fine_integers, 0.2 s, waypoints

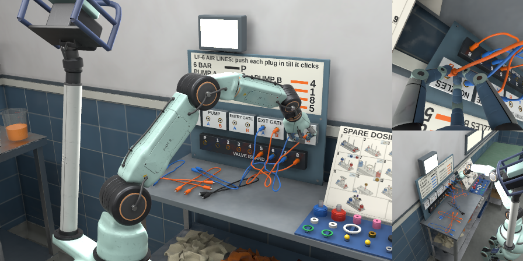R 707 -106 1079, 65 16 -75, -24 97 -1, 5, tips 0 -21 145, 4 2 147, -5 2 147. Base. Camera -728 -995 1677, 67 67 -32, 70 -71 -3
70689,-10633,107872,-2985,24000,1048,478,0,-2103,14518,400,178,14678,-534,216,14730,0,0,0

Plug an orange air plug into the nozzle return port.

72188,-10329,107706,-2940,24014,1049,4526,0,1037,12495,-3469,-1978,10169,3458,-2036,10218,-23,-2,-2
